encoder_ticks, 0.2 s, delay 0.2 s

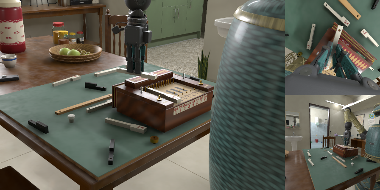R joints 148 23 35 121 132 51 36, 601 -92 183, 2 0 -100, 35 -94 1, 12. Torso joints 507. Base. Camera -169 682 508, 64 -68 -36, -72 -70 3
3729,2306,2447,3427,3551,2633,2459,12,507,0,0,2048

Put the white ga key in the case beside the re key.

3833,2322,2353,3565,3560,2565,2642,8,507,0,0,2048
